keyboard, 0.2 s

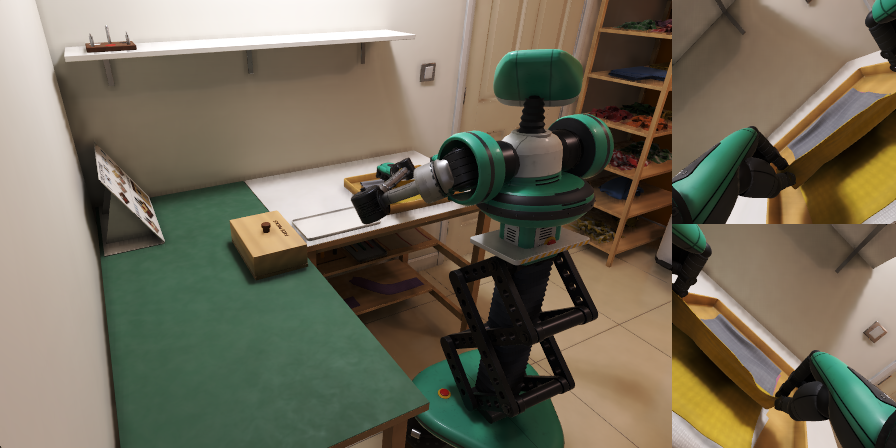R 397 734 1810, -19 90 40, -51 -44 74, 0, tips 13 40 125, 17 50 125, 6 45 63, -10 43 56, -22 41 51. L 198 733 1720, -20 90 39, 28 43 -86, 0, tips 16 -40 126, 17 -52 126, 6 -45 63, -10 -43 56, -22 -42 51. Base. Camera 815, 0 47 88, 100 0 0

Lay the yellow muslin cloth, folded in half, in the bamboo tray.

R> d3 f10 s7 L> d3 f10 s7 j1
